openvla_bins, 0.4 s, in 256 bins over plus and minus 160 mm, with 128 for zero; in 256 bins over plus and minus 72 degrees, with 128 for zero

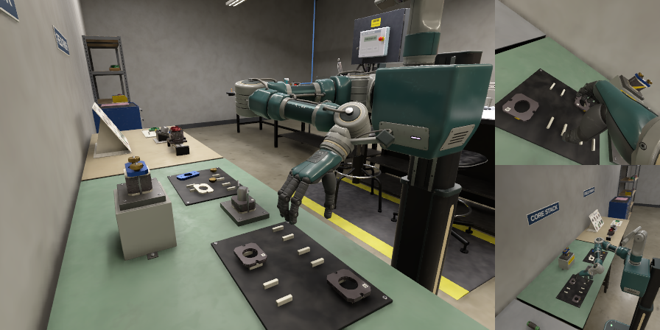R 131 104 581, -7 98 16, -89 1 -46, 80, tips 15 -1 125, 21 94 125, 4 94 125, -13 95 121, -27 94 107. Base. Camera 390, -3 -95 -31

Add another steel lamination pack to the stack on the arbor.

159 158 86 126 129 125 215 128 128 128 128 128 128 128 128 128 128 128 128 128 128 128 128 128 128
